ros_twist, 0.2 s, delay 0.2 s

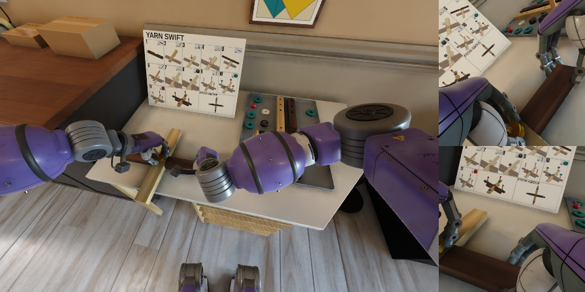R 436 91 23, 8 42 -91, 98 -18 0, 35, tips 15 23 124, 21 72 126, 4 73 125, -13 68 121. L 457 219 40, 0 1 -100, -84 54 0, 21, tips 16 -29 124, 24 -65 125, 5 -66 125, -10 -40 62. Base. Head 2 54. Camera 185 3 499, 58 2 -81, 3 -100 0

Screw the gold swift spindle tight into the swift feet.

right_twist: {linear: {x: 0.000, y: 0.000, z: 0.000}, angular: {x: 0.00, y: 0.00, z: 0.00}}
right_gripper: {position: 0.020}
right_thumb: {thumb_x: 0.000, thumb_y: 0.000, thumb_z: 0.000}
right_index: {index_x: 0.000, index_y: 0.000, index_z: 0.000}
right_middle: {middle_x: 0.000, middle_y: 0.000, middle_z: 0.000}
right_ring: {ring_x: 0.000, ring_y: 0.000, ring_z: 0.000}
left_twist: {linear: {x: -0.001, y: 0.003, z: -0.001}, angular: {x: 0.00, y: 0.04, z: -1.30}}
left_gripper: {position: 0.006}
left_thumb: {thumb_x: -0.002, thumb_y: -0.025, thumb_z: -0.016}
left_index: {index_x: 0.000, index_y: 0.015, index_z: -0.006}
left_middle: {middle_x: -0.001, middle_y: 0.010, middle_z: -0.005}
left_ring: {ring_x: 0.000, ring_y: -0.005, ring_z: -0.005}
cmd_vel: {linear: {x: 0.000, y: 0.000}, angular: {z: 0.00}}
head: {pan: 0.00, tilt: 0.00}
